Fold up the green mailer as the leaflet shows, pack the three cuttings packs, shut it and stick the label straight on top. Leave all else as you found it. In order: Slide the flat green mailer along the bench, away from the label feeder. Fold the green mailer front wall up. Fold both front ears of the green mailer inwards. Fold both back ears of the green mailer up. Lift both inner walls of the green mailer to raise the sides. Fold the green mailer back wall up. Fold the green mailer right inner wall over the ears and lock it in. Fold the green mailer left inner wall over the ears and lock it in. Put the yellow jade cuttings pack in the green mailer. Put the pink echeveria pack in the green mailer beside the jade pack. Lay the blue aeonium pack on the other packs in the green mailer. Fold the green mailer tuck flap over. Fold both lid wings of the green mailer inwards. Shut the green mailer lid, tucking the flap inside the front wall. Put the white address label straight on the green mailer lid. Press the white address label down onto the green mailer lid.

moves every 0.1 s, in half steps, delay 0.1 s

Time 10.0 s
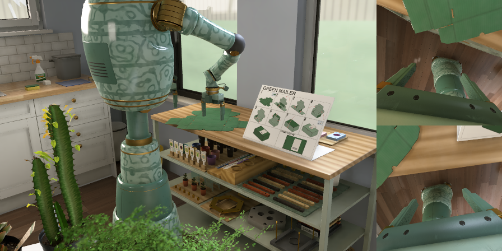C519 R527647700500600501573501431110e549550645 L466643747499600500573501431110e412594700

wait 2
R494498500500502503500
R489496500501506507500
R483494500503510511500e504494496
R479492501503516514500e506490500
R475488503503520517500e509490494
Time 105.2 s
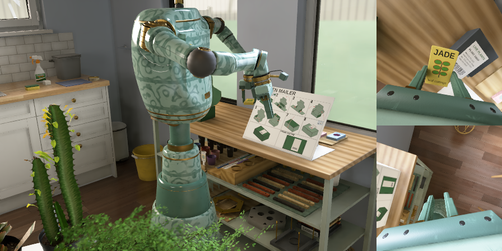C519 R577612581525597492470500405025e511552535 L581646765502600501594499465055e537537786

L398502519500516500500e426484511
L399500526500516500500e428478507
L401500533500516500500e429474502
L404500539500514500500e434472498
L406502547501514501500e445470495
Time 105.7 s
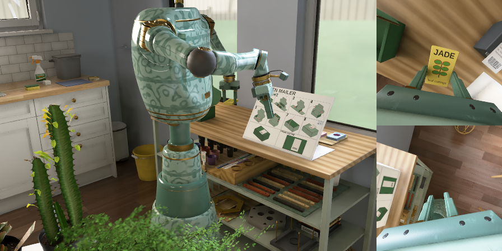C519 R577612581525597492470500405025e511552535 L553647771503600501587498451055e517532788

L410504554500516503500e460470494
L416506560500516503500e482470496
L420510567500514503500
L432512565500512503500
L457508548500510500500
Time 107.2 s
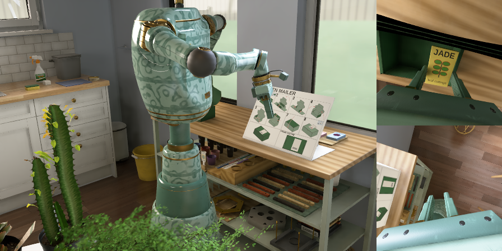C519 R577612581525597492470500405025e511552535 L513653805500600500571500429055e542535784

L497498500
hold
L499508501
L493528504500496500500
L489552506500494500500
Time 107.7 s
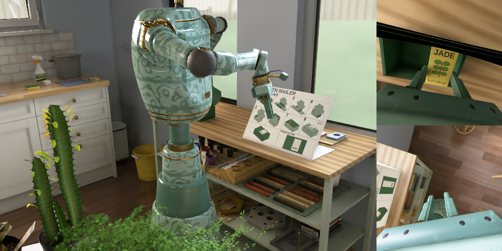C519 R577612581525597492470500405025e511552535 L512654806500600500570500429055e543537784

L491572503e510594482
L496578499e493584484
L496564499501498501500e490564487
L499546499e489544491
L500532500e489530494
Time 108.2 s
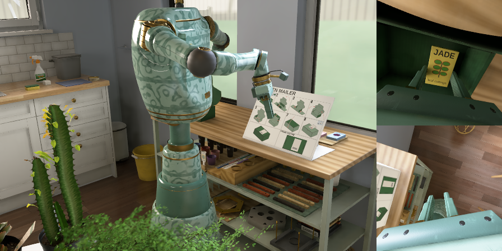C519 R577612581525597492470500405025e511552535 L511671806500600500573500431055e545559779

L500522500501500499509e490520496
L500512500
hold
hold
hold
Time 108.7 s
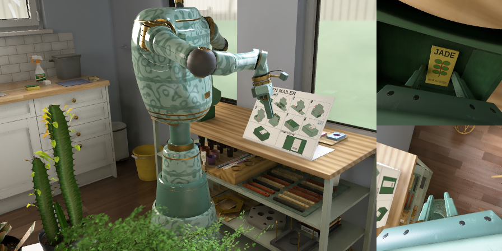C519 R577612581525597492470500405025e511552535 L511677806500600500573500431064e543564778

hold
L499464501
L499428501e503422525
L500416500
L501424499
L501452499
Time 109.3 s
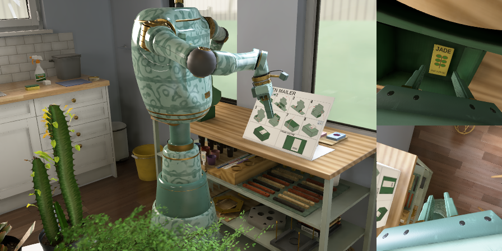C519 R577612581525597492470500405025e511552535 L511662807500600501573500431064e544551782

hold
L497498500
hold
hold
Le497498503
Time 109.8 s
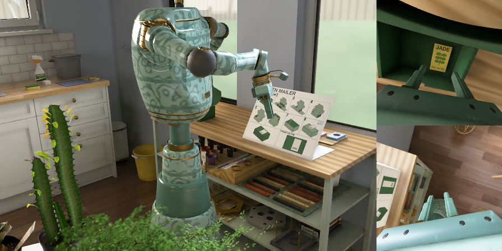C519 R577612581525597492470500405025e511552535 L511658806500600500573500431064e545545783

hold
hold
L500500500e499500501
L500498500500500500505e499498501
L517488486500498500500e509478497
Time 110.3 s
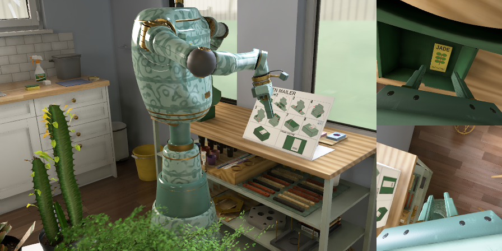C519 R577612581525597492470500405025e511552535 L511658806500600500573500431066e544544783

Re499502501 L541472468497496500500e530460490
L561458451497496500500
L580448433494496500500
L587452426
L585456433496496499500
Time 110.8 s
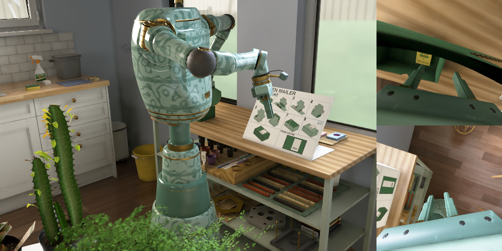C519 R577612581525597492470500405025e511552535 L525649795500600498574499433069e553533780

L585462436496494499500
L585468438
L588476441499496499500
L592482443499496499500
L597492450499496499500
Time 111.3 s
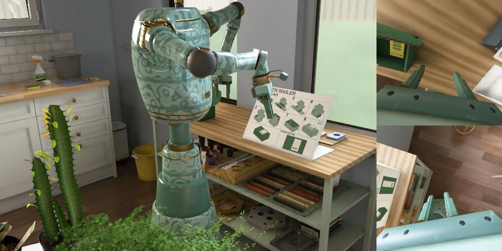C519 R577612581525597492470500405025e511552535 L549641778501600497577497436069e564517770

L599502456500496500500
L601512463500496500500
L602518470e464524538
L606518477500498500500e452538551
L606518482500496500500e474556534
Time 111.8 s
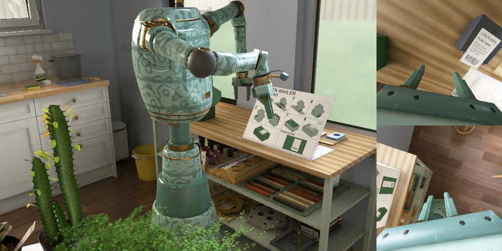C519 R577612581525597492470500405025e511552535 L577643768501600497579497439069e564516770

L605518484e483568525
Re501500501 L605518484503498500500e471596531
L598514488e442640538
L589508499504498499500e429672519
L583508499504496499500e469662480
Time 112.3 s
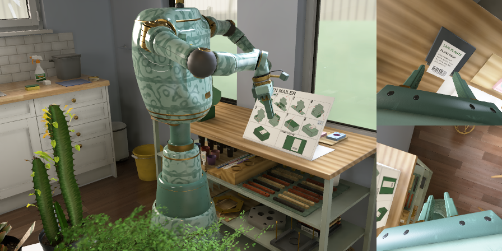C519 R577612581525597492470500405025e511552535 L606647765500600498581499441069e554541779

L584508491e515622452
L579508486
L548504489
L516500496
hold
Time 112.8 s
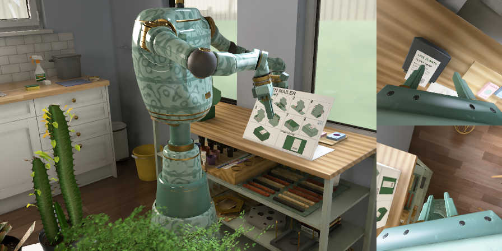C519 R577612581524597492470500405025e511552535 L623649763500600499582500443069e555570770

hold
hold
L500500500501500501500 B503499496
B508497489
B514495482
